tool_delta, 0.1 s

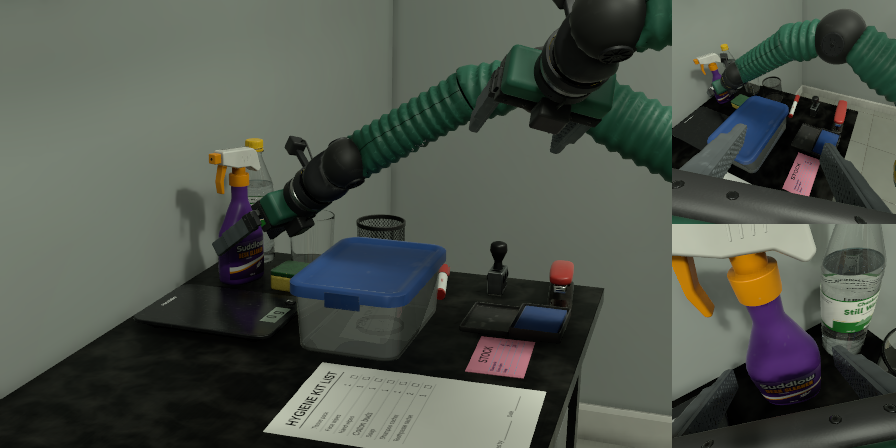R -146 469 1598, -62 59 52, 65 0 76, 110. L 207 208 1143, -15 53 83, 97 26 1, 86. Base. Camera 545, 0 27 96, 100 0 0

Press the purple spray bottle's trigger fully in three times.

R501500460500500500500 L500500499 B500500500
